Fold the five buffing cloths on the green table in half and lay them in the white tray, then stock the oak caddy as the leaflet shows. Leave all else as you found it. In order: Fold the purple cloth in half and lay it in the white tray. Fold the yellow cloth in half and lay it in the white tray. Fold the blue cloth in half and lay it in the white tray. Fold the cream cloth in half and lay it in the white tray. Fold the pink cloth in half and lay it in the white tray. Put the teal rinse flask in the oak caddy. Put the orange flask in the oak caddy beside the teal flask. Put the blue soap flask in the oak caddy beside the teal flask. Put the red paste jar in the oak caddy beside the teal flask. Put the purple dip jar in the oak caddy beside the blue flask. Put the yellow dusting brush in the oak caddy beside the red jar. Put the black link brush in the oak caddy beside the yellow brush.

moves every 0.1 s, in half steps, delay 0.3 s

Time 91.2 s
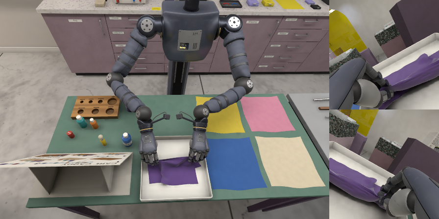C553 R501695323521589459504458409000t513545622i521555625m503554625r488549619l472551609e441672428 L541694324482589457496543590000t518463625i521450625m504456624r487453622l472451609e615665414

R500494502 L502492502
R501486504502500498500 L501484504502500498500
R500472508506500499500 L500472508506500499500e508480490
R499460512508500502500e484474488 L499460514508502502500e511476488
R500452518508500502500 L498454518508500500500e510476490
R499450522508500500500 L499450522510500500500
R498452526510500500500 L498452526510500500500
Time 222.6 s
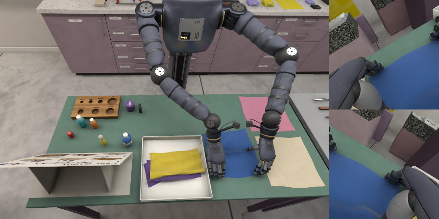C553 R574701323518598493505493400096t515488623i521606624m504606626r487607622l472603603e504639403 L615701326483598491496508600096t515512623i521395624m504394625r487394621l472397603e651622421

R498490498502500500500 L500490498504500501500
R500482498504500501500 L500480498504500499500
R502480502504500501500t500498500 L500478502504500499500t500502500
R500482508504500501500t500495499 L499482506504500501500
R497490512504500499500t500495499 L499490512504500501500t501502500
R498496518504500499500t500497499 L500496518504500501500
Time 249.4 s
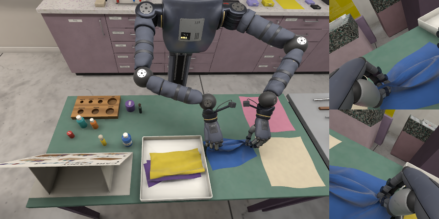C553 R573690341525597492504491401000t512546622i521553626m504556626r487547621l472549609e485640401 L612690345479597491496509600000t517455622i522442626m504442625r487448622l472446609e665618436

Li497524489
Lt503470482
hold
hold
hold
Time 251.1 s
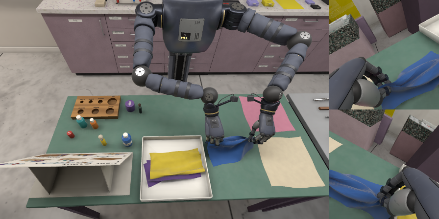C553 R572681344523597493504492400000t512546622i521553626m504556626r487547621l472549609e483637400 L612681347478597492496507600000t518455622i523442626m504443625r488449622l472447609e667613437

R481460531502500502500t505513494i499488495 L485460532501500496500
R479466532502500502500t505511495i499489496 L480466535501500496500
R477472532503500503500 L476472534
R475480531e488494499 L475480531502500498500e503486505
R473486529e471494502 L475486529
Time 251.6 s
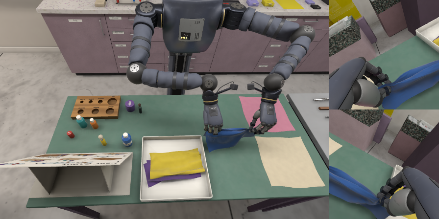C553 R568670352520598495504493400000t512546622i521553626m504556626r487547621l472549609e478632398 L610670354480598493496506600000t518455622i523442626m504443625r488449622l472447609e670609442

R469490528e464494504 L471490529502500500500
R465492529 L467490528502500500500
R463492531502500500500 L463490529
R461494530 L461492530
R459494530 L459496530502500500500
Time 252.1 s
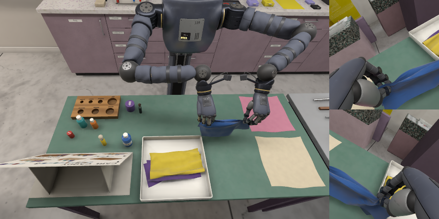C553 R560666360520598496504495400000t512545622i521552626m504556626r487547621l472549609e471630399 L603666362481598494496505600000t518455622i523442626m504443625r488449622l472447609e671606443

R457496527502500500500 L457496529
R458498526 L458496526
R462498522 L462498522
R474498515 L474500517502500500500
R486500509e483494504 L483500511
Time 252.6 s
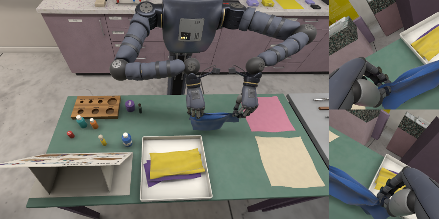C553 R549664368519598497504496400000t512545622i521552626m504556626r487547621l472549609e460631402 L591664370481598495495504600000t518455622i523442626m504443625r488449622l472447609e669606440

R493500505
hold
hold
R500500500
hold
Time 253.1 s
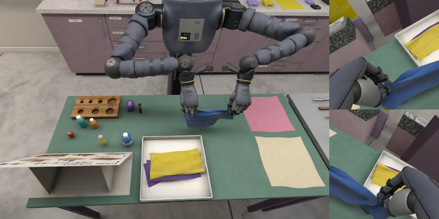C553 R544664371519598497504496400000t512545622i521552626m504556626r487547621l472549609e453630404 L586664373481598496495504600000t518455622i523442626m504443625r488449622l472447609e667607437

hold
hold
hold
hold
hold
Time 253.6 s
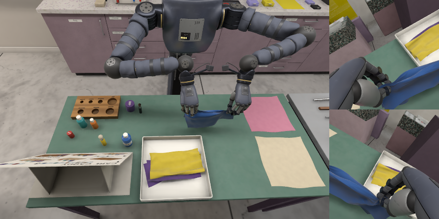C553 R544664371519598497504496400000t512545622i521552626m504556626r487547621l472549609e453630404 L586664373481598496495503600000t518455622i523442626m504443625r488449622l472447609e667607437

hold
hold
hold
hold
hold
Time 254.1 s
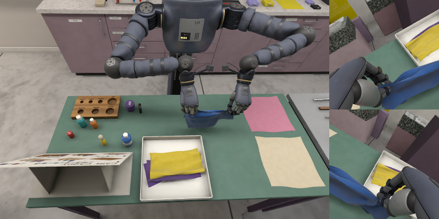C553 R544664371519598497504496400000t512545622i521552626m504556626r487547621l472549609e453630404 L586664373481598496495503600000t518455622i523442626m504443625r488449622l472447609e667607437

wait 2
R504500499 L504500501
R511498498 L510500500e503494507
R523498499 L523498497e511492517
R531498497 L534496495e517494526
R540498494 L540498494
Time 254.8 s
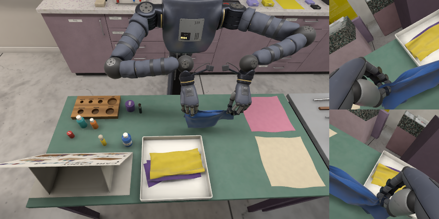C553 R544664371519598497504496400000t512545622i521552626m504556626r487547621l472549609e454630404 L586664373481598496495504600000t518455622i523442626m504443625r488449622l472447609e667607437

R544498493 L544500493
R544498493 L544498493
R543498491 L543498491
R541500489 L541500489
R541502489 L542500487
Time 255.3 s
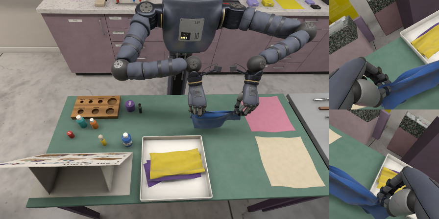C553 R554664370519598497504496400000t512545622i521552626m504556626r487547621l472549609e463630401 L596664372481598496495503600000t518455622i523442626m504443625r488449622l472447609e671606444

R546506487502500500500e543494491 L546504486
R546510486 L548510486502500500500
R535516489502500500500t505514494i499489495 L537518490
R519522496502500498500t505517492i499487494m500491496 L521522496504500499500
R506526510504500499500t506521490i498485493m501490495 L506526510504500499500
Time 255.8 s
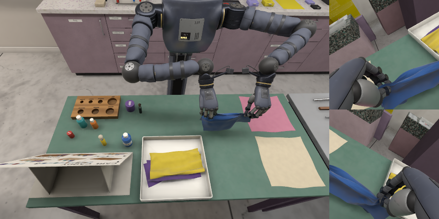C553 R566664367519598498504497400000t512545622i521552626m504556626r487547621l472549609e475630398 L607664369481598496496503600000t518455622i523442626m504443625r488449622l472447609e674606451

R499530522506500499500t506520491i498486494m501490496 L499530522504500499500
R499534533506500499500t505512496i499490496m501493497 L499534534506500499500
R498534538504500501500 L500534539506500501500
R500534539504500501500 L500534537504500501500
R499532534t504512495 L499532534
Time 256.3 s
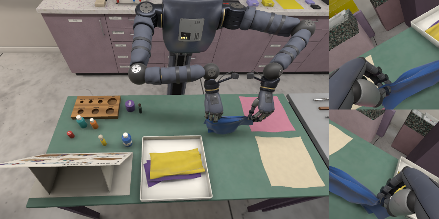C553 R571671368519598502504501400000t512546622i520553626m504556626r487547621l472549609e480633399 L613670370481598500496499600000t518455622i523442626m504443625r488449622l472447609e675608453

R497530532502500500500m501492496e497514505 L499530534502500500500
R497528534502500500500e497512505 L497528534
R499528534e496518507 L499528534502500500500
R499530534502500500500e498520508 L499530534
R499532533 L499532533e502504511
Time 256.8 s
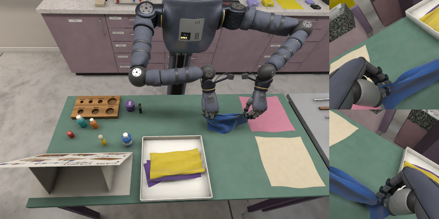C553 R571680378519598505504504400000t513546622i523553626m504556627r487547621l472549609e479639401 L613679380480598503496496600000t518455622i523442626m504443625r488449622l472447609e677610458

R499532533 L499532531
R499532531 L498532528
R498534528 L498534530
R498532526 L498530526
R499526522 L500526520
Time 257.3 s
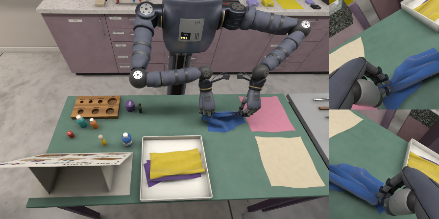C553 R570688387519598506504505400000t513546622i523553626m504556626r487547621l472549609e479644403 L612688389480598504496495600000t518455622i523442626m504443625r488449622l472447609e678612462

R499518514 L499520514
R498512508 L500512508
R499506504
L500500502
hold
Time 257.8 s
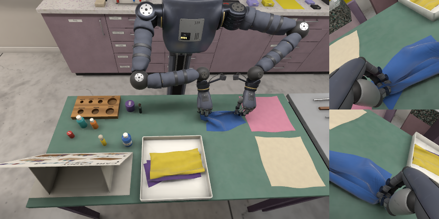C553 R570695393519598506504505400000t513546622i523553626m504556626r487547621l472549609e479649406 L612695395480598504496495600000t518455622i523442626m504443625r488449622l472447609e678614464

hold
hold
Rt504510496i498490496r500501501 Lt502473485i496522491m500510496
Rt503502499i498496498m500496498r500505501l499505500 Lt500487494i497513495m500506498r500497500l500496500
Rt503493501i498503499m500500498r500508500l500508500 Lt497503500i496504498m500501499r500494500l500494500
Rt502490502i499505499m500502499r500510500l500509500 Lt498511503i494497500m500499500r500493500
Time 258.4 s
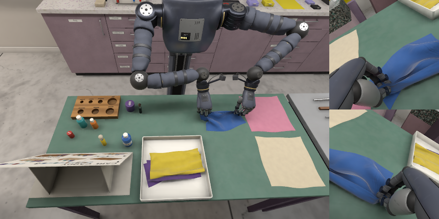C553 R570697394519598506504505400000t513546622i523553626m504556626r487547621l472549609e479650406 L612696396480598504496495600000t518455622i524442626m504443625r488449622l472447609e678615465

Rt502490502i499504499 Lt500512503i497499499m500499500l500495500
Rl500504500 Lt500510502i498497500
Rt500495500i500504500m500504500r500504500l500505500 Li499496500m500497500r500496500l500495500
Rt500497500 Lm500497500
Rl500503500
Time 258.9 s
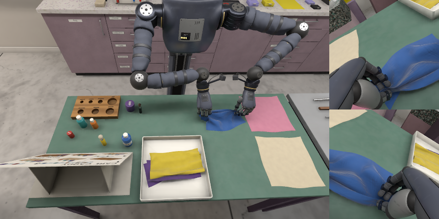C553 R570697394519598506504505400007t515536624i521558625m504558625r487558622l472559609e479650406 L612696396480598504496495600007t515464624i521443625m504442625r487442622l472440609e678615465

hold
Rt500497500i500503500m500503500r500504500l500504500 Lt500503500i500497500m500497500r500497500l500497500
Rl500503500 Lm500497500
hold
hold
Rt500496500i500503500m500503500r500503500l500503500 Lt500503500i500496500m500496500r500497500l500497500
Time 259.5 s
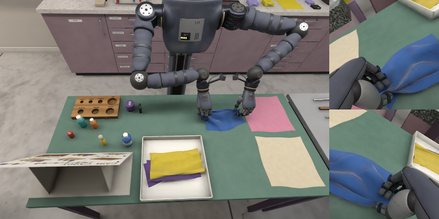C553 R570697394519598506504505400015t515532624i521562625m504562625r487562622l473564609e479650406 L612696396480598504496495600015t515468625i521438625m504438625r487438622l472436609e678615465

hold
hold
Rt500499500m500501500
Rt500497500i500504500m500504500r500503500l500504500 Lt500504500i500497500m500497500r500496500l500496500
R500498500 L500498500
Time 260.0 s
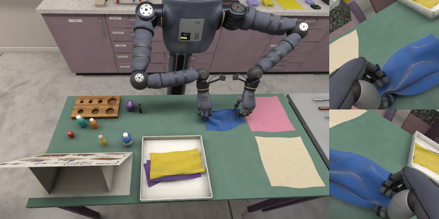C553 R570697394519598506504505400025t515527624i521566625m504567625r487568622l473569609e479650406 L612696396480598504496495600025t515473625i521433625m504433625r487433622l472431609e678615465

R500496500t500495500i500506500m500506500r500505500l500506500 L500496500t500506500i500495500m500495500r500494500l500494500
R500492498 L500492498
R499490496t500494500i500505500m500505500r500506500l500505500 L500490498t501506500i500494500m500494500r500495500l500495500
R499488496 L499488496i500496500
R499486494t501494500i500506500m500505500r501506500l500505500 L499486494t500506500i500494500m500494500r500495500l501494500
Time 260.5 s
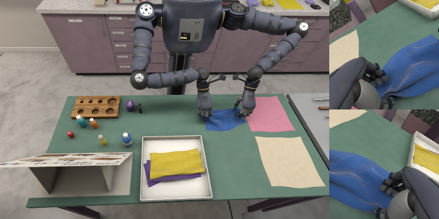C553 R570696394519598506504505400033t515523624i521571625m504571625r487571622l473574609e479650406 L612696396480598504496495600033t514477625i521429625m504429625r487428622l472427609e678614465

R500486492m500504500l500504500 L500486492t500504500
R500488492t500494500i500506500m500506500r500505500l500506500e499488494 L500488490t500506500i500494500m500495500r500494500l500494500
R500490492r500504500e499486494 L500490490t500504500i500496500
R500492490t500494500i500505500m500506500r500506500l500503500 L500492492t500506500i500495500m500495500r500494500l500497500
R500494492m500504500l500503500 L499494494l500497500
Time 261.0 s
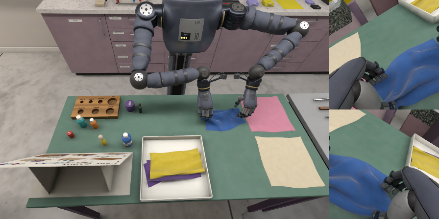C553 R570693392519598506504505400049t515515624i521579625m504579625r488580622l473581609e479648405 L612692394480598504496495600050t515485625i521421625m504421626r487421622l473418609e678614465

R499496494t500494500i500506500m500506500r500506500l500503500 L501496494t500506500i500494500m500494500r500494499l501497500
R501498496m500504500 L501498494i500496500
R501498496t500494500i500506500m500506500r500505500l500506498 Lt500506500i500494500m500494500r500494500l500496499
R501498496l500505499 L499500496l500495498
R499500496t500494500i500505500m500505500r500505500l500506498 L499500496t500506500i500494500m500494500r500495500l500493498
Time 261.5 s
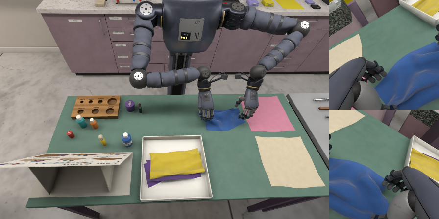C553 R570691390519598506504505400064t515507624i521587625m504587625r488588622l473588609e479646404 L612691392480598504496495600065t515493625i521413625m504414626r487413622l473412609e678613464

Rl500503499 L501500496
R500500498t500494500i500506500m500505500r500506500l500505498 Lt500505500i500495500m500494500r500494500l499494497
Rm500504500 Lr500496500
Ll500499500
Lt500501500i500499500
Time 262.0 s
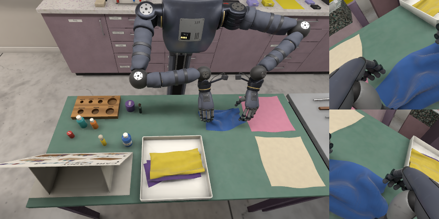C553 R570691389519598506504505400079t515500624i521594625m504594625r488594622l473595607e479646404 L612691391480598504496495600080t515501625i521406625m504406626r487406621l473405607e678613463

Rt500497500i500503500m500504500r500503500l499502499 Lt500504500i500497500m500497500r500497500l500499500
Li500497500l500497499
hold
Rl500502499
Rt500497500i500503500m500503500r500504500l500504498 Lt500502500i500497500m501497500r500496500l500496498
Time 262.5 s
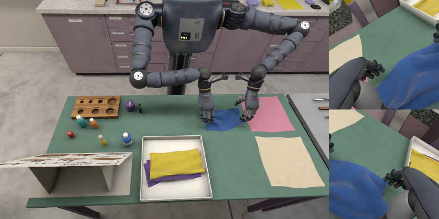C553 R570691389519598506504505400090t515495624i521599625m504599625r488599622l472599605e479646404 L612691391480598504496495600090t515506625i521401625m503401626r487401622l472402606e678613463

hold
hold
Lt500501500
Rt500497499i500502499m500503500r500503499l500502499 Lt500503499i500497499m500496500r500497500l500498499
hold
Rr500502500
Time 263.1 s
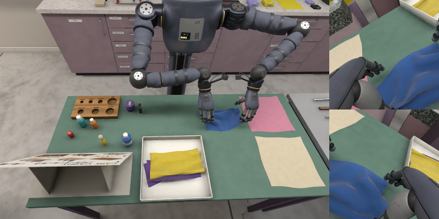C553 R570691389519598506504505400096t515491624i522604625m504603625r487604622l472602603e479646404 L612691391480598504496495600096t515509624i521397625m504397626r487396622l472398603e678613463

hold
hold
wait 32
R504502501502500500500 L500502508502500498500
R508506500504500501500 L504506517506500499500
R511512498506500501500 L507512526508500500500
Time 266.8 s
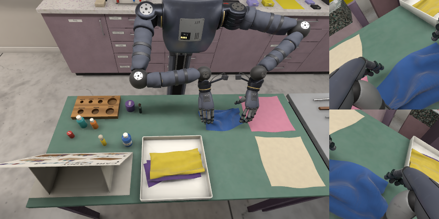C553 R570691389519598506504505400096t515488623i522606624m504606625r487607622l472604602e479646404 L612691391480598504496495600096t515512623i521394624m504394626r487393622l472396602e678613463

R513516497508500502500 L510514529508500500500
R513516499508500502500 L509516526506500499500
R508516500 L505516522504500499500
R504516499502500500500 L503516513
R502516498 L501516506
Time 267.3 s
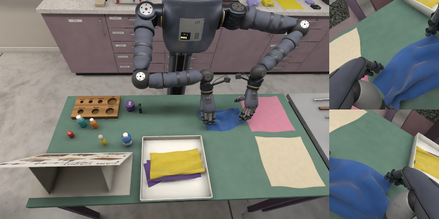C553 R573694388518598511504511401096t515488623i522606624m504606625r487607622l472604602e482647404 L614693397481598510496489599096t515512623i521394624m504393626r487393622l472396602e679613466

R500518500 L501518504
R500518500 L502518502
R500514500 L502514500
R500510500 L500510500
R499508494 L499506494
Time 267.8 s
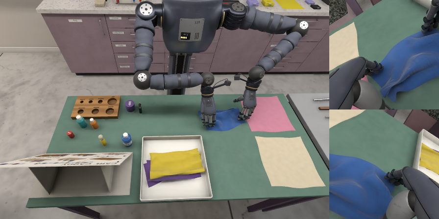C553 R574698388517598513504512401096t515488623i522606624m504606625r487607622l472604602e483649405 L615698400481598511495488599096t515512623i521394624m504393626r487393622l472396602e679614467

R499506485 L500504484
R498506479 L499504475
R497506475m500504500e495490493 L500504471m500497499
R498506473m501508499 L500504471m499495499e493496474
R496506471m500510499 L501504469m499494499
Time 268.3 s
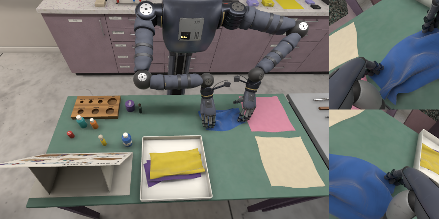C553 R574699387517598512504511401096t515488623i522606624m504602626r487607622l472604602e483649406 L615699398481598510495489599096t515512623i521394624m504397626r487393622l472396602e678615465

R497506469m500511499 L501504466m499494499
R495506466m499511499 L499504465m500494499
R496506464m499512499 L500504463m500494500
R496506464m499511499 L500504461m500494500
R496506462m499511498 L498504461m500494500
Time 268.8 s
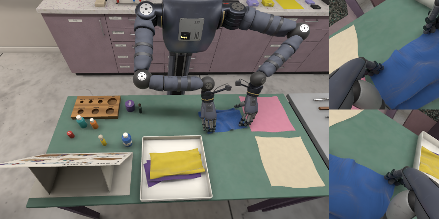C553 R574699381517598512504511401096t515488623i522606624m505602626r487607622l472604602e483647405 L615699390481598510495489599096t515512623i521394624m504396625r487393622l472396602e677614459

R496506460m498510498 L499504459
R496506460 L501504457
R496506462 L501504457
R494506460m499506499 L499504457
R494506460m499505499 L500504455
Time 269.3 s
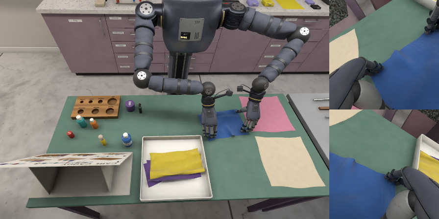C553 R573699372517598512504511401096t515488623i522606624m504609625r487607622l472604602e483646404 L615699380481598510496489599096t515512623i521394624m504394625r487393622l472396602e674615452

R496506460e504486493 L500504455
R497506458m499504499e506488493 L499504457e481494467
R495506458m499504500 L499504457
R496506460 L500504455
R496506460 L499504457
